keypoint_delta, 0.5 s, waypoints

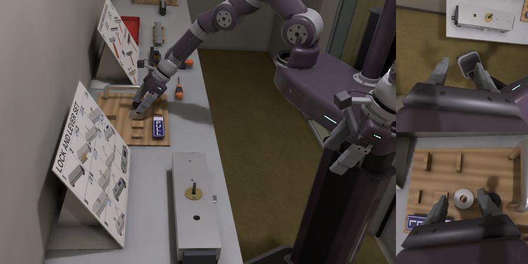R -153 815 1363, -56 81 -19, -32 0 95, 68. L 324 498 684, -33 93 13, 3 -13 99, 60. Base. Camera 879, 5 56 83, 100 -8 0

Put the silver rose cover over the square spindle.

R491529497499500499499500499 L499500500 B500500500
